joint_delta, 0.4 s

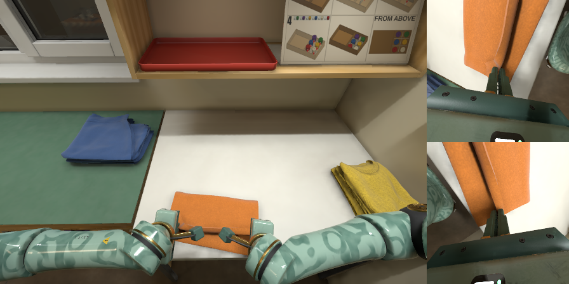R joints 55 33 -102 131 56 -123 61, 324 -117 800, 47 -7 -88, 87 -12 48, 4. L joints 44 38 -87 130 45 -108 26, 347 112 801, 47 -5 -88, -87 11 -47, 4. Torso joints 323. Base. Head 0 46. Camera 152 0 1360, 70 0 -72, 0 -100 0

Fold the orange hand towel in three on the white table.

R498500502495510519490502 L503502505493525510491502 B500500500
